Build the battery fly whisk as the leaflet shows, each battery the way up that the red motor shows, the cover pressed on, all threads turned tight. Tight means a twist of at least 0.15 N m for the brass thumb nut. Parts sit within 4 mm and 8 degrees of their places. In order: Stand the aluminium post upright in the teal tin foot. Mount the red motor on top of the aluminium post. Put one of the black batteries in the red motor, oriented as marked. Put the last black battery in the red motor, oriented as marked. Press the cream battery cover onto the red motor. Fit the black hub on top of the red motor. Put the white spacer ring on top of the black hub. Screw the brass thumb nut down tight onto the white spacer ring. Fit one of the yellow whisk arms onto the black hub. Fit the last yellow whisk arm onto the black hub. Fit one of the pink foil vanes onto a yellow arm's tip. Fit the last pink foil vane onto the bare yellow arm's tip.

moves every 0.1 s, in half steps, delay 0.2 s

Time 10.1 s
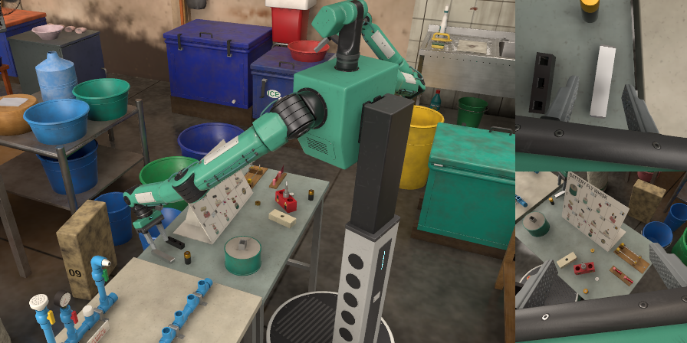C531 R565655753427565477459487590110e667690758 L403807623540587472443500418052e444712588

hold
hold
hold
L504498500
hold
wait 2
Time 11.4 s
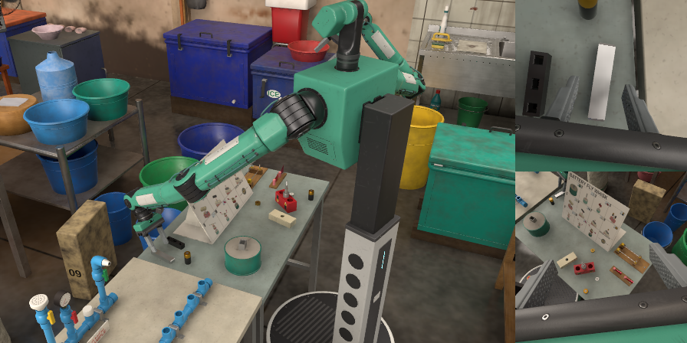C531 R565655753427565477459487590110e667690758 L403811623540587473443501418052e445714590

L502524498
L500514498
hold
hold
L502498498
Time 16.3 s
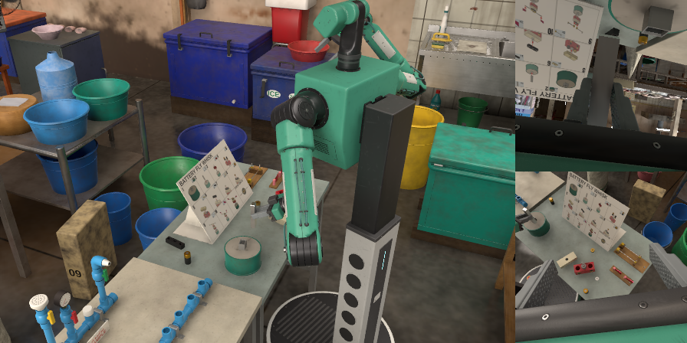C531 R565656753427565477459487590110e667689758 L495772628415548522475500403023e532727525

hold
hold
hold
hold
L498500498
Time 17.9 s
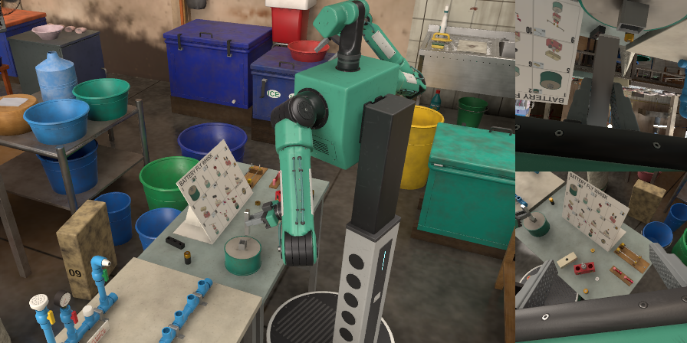C531 R565655753427565477459487590110e667689758 L487775619414548520476499403023e527722519

L496508492
L498502496
L500500498
L500500498502500500500
hold
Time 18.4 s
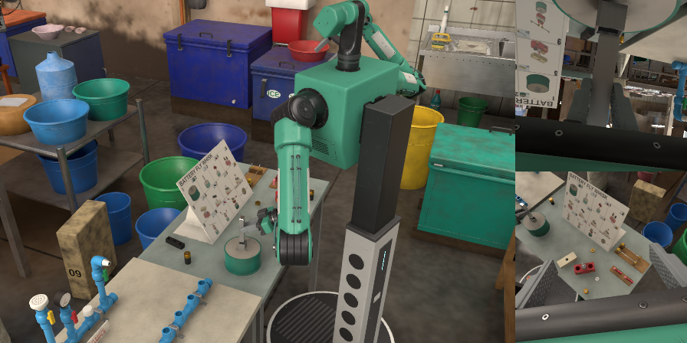C531 R565655753427565477459487590110e667689758 L484778614414548520477499403023e524720517

hold
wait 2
L502502500
L502506500
L500510498
L500512496
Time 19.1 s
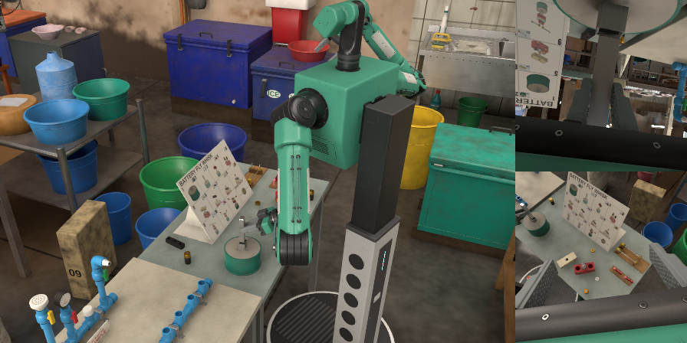C531 R565655753427565477459487590110e667689758 L484778615414548520477500403023e524720517

L500512498
L500510498
L500510498
L500510498
L500512498
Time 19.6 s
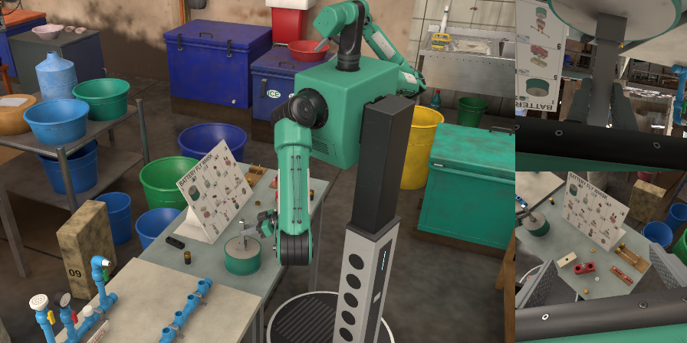C531 R565655753427565477459487590110e667689758 L484781614414548520477500403023e524721517

L500512498
L500510498
L500510498
L500512498
L500512498
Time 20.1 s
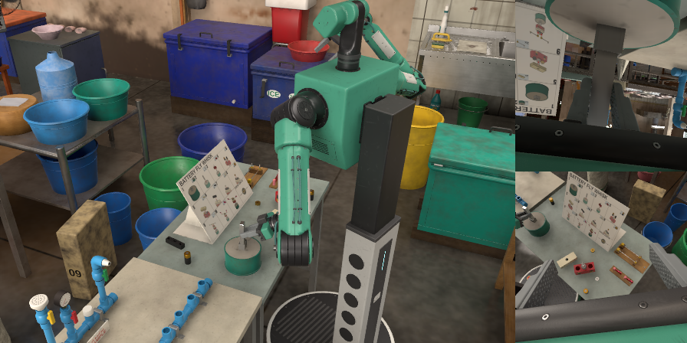C531 R565655753427565477459487590110e667689758 L484784614414548520477500403023e524722518

L500510498
L500510498
L500500498
hold
hold
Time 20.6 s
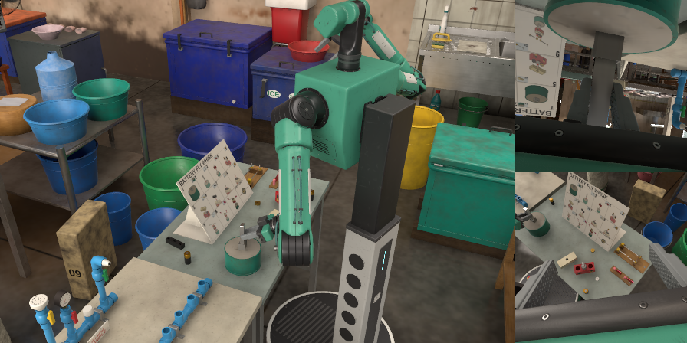C531 R565655753427564477459487590110e667689758 L484786614414547520477500403023e525722519

hold
hold
hold
L500500498500500500515
hold
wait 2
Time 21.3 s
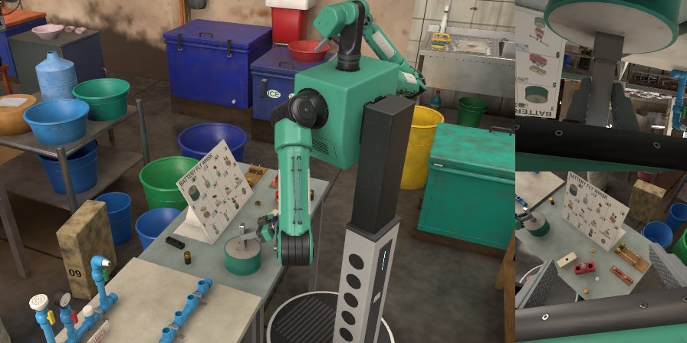C531 R565655753427565477459487590110e667689758 L484786614414547520477500403035e525722519

hold
hold
L508492496
L520482494
L538470492
L552462496500502500500
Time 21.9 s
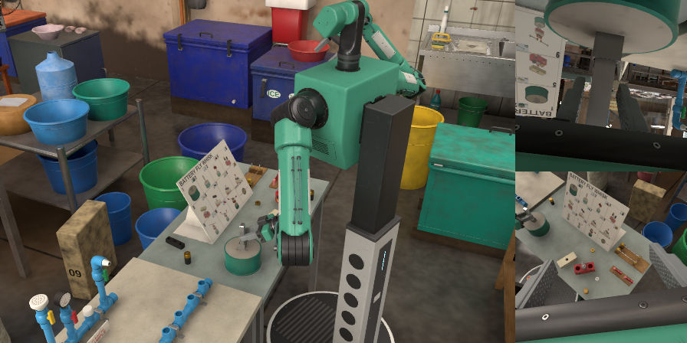C531 R565655753427565477459487590110e667689758 L484786614414547520477500403038e525722519

L558470526500510498500
L558488560500518498509
L550504590500524498500
L544518604498528496500
L542522610498528496500
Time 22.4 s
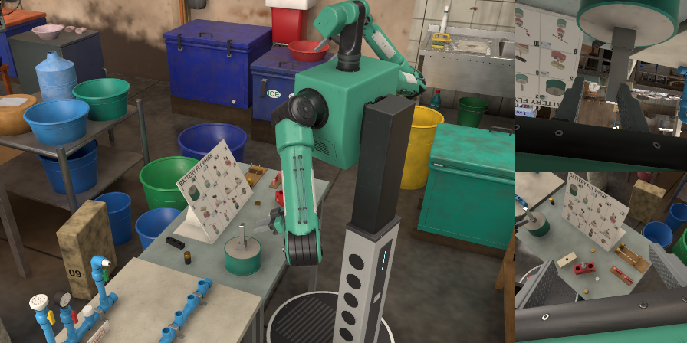C531 R565655753427565477459487590110e667689758 L498779620416548526470500405047e531722519

L542524610498528496509
L542524608498530494500e494550564
L542524608498530494500e490546566
L542524608498530496500
L544524608498530496509
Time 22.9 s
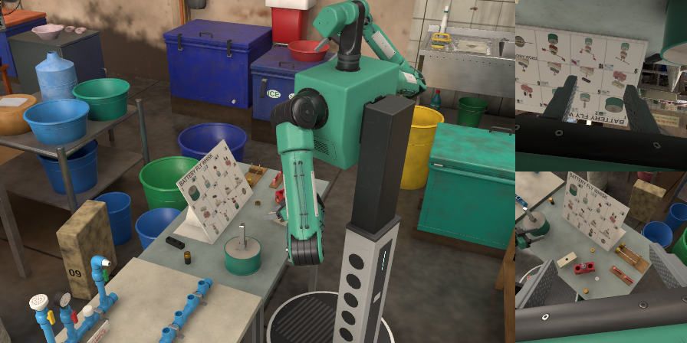C531 R565656753427565477459487590110e667689758 L510784649427552545447499415056e534736535

L544524608498530494500
L544522608498530494500
L544522606498530496500
L544524604496530496511
L542524600496528496500
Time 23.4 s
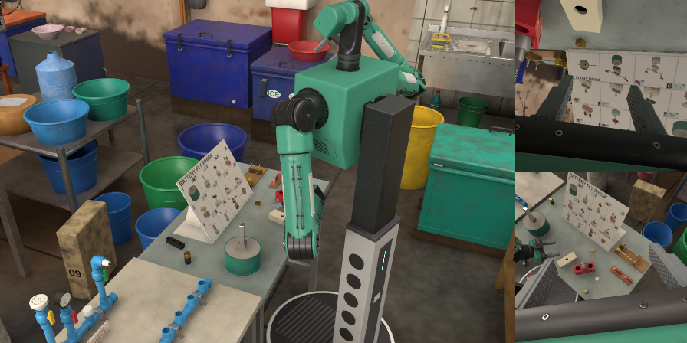C531 R565656753427565477459487590110e667689758 L522791678443555561427500432065e533746555

L540520592496526496500
L530514570498520498500
L520510546498514498500
L510504520
hold
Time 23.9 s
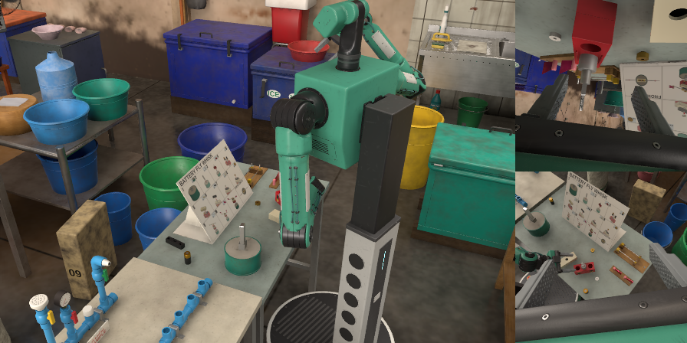C531 R565656753427565477459487590110e667689758 L532796704460558570413499451076e530752576

L500500496
hold
L500500498
L498506502
L498514506
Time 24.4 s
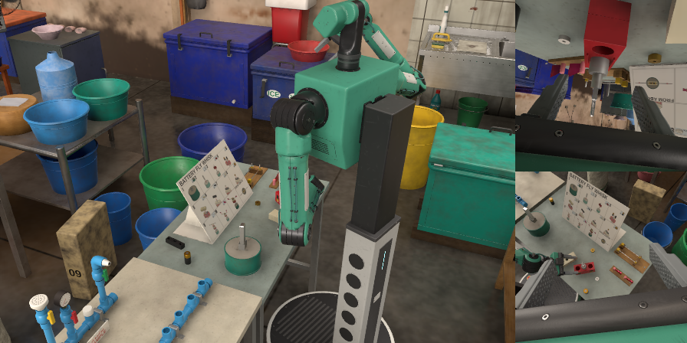C531 R565655753427565477459487590110e667689758 L534797707462559571412500453076e529753579

L496524514502500500500
L494532520
L490534522
L490532522
L488530520
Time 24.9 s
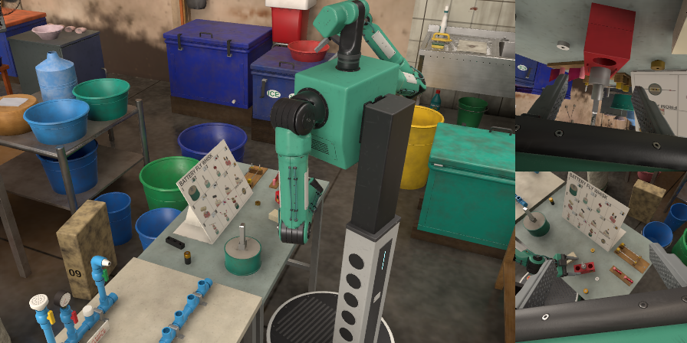C531 R565655753427565477459487590110e667689758 L533802710462559572412500453076e529753582

L488528520
L488524518
L490522514
L494516510
L496510506
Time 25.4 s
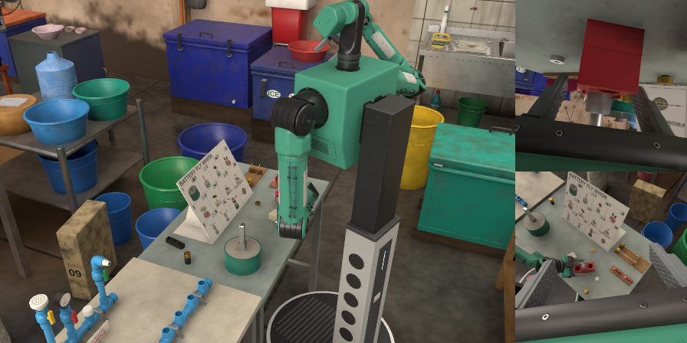C531 R565656753427565477459487590110e667689758 L530811716462559572412500453076e528754590

hold
hold
L500498498500500500460
L500498498500500500460
L500498498500500500460
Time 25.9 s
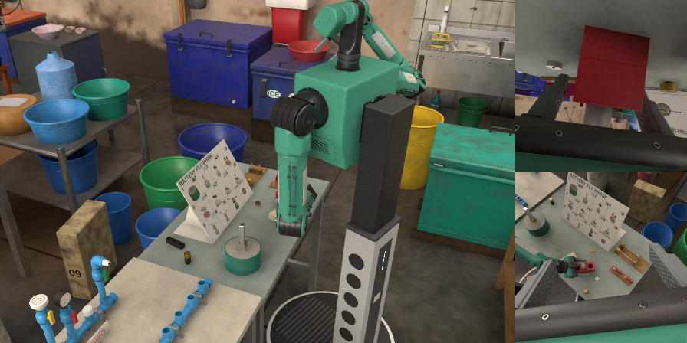C531 R565655753427565477459487590110e667689758 L529813718462559572412500453076e528754592

L500500498500500500460
L500500498500500500490
L500500498500500500490
L500500498500500500490
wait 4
L500488498
L500474496
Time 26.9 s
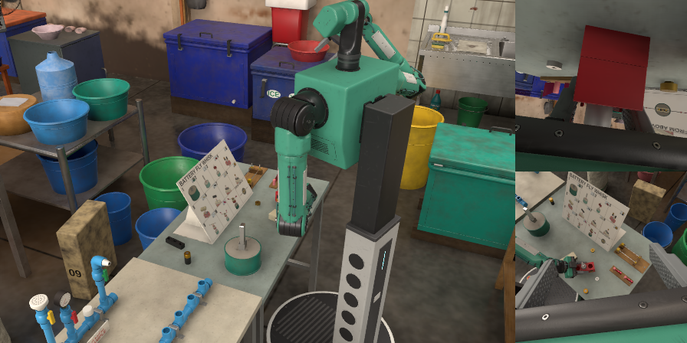C531 R565656753427565477459487590110e667689758 L529813718462559572412500453045e528754592

L502450494
L504432484502502500500
L510424462502506500500
L516426440500512500500
L520430422500514500500
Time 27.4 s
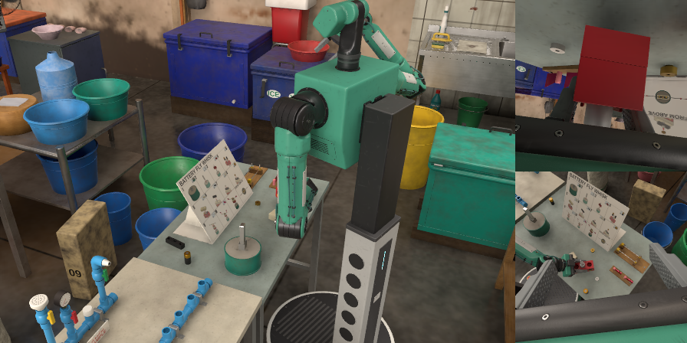C531 R565656753427565477459487590110e667689758 L529804717463559572411500454045e527754589

L522434412502516500500
L524436410502516502500
L522436410500516502500
L522436410500518500500
L518438408502518500500
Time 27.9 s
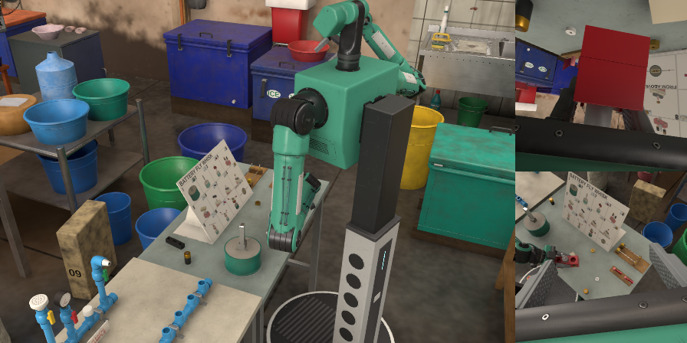C531 R565655753427565477459487590110e667689758 L534786697472559576406500466045e519750567

L512444404502518500500e460456412
L504448400500518500500e452448410
L496454398500518500500e438436412
L488460398502518500500
L476468398502518500500
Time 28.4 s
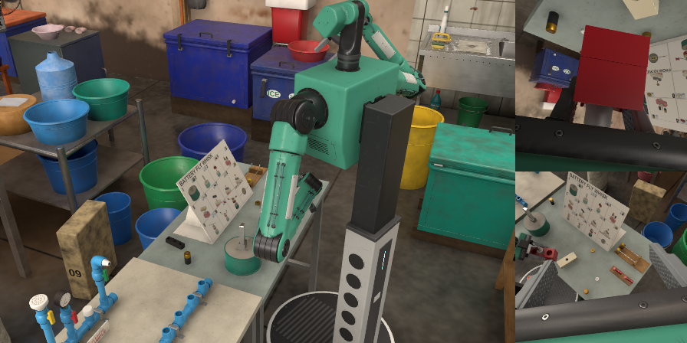C531 R565656753427565477459487590110e667689758 L538770672485559579402500482045e507740543

L466474396500518500500
L458482398500518500500
L452488400500516502500
L448494404502516502500
L444498406502516500500
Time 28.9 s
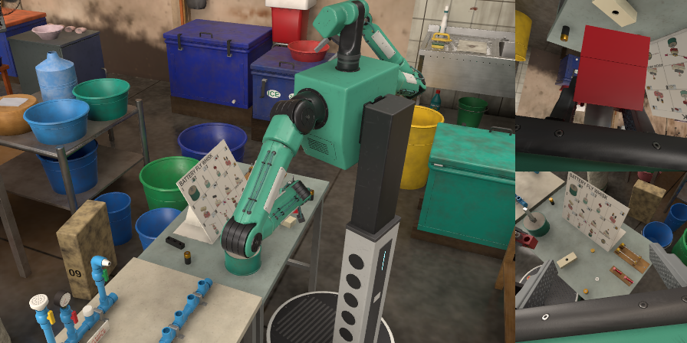C531 R565655753427565477459487590110e667689758 L530762644499559581400501499045e484712522

L442502406500516500500
L442502408500516500500
L446500412502516500500
L452500420502514500500
L464500438500510500500
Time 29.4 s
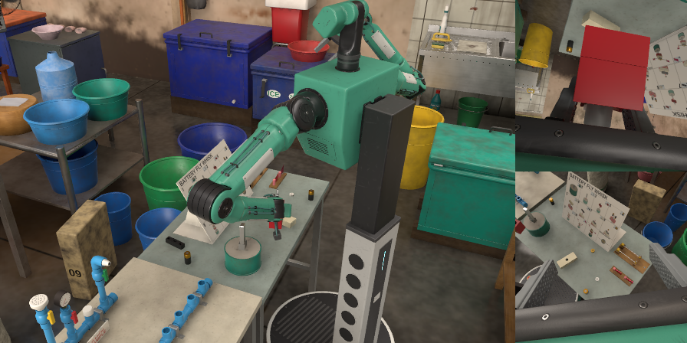C531 R565655753427565477459487590110e667689758 L515762619512559580401500514045e466675514

L476498460500506500500
L490498480
L498498492
hold
hold
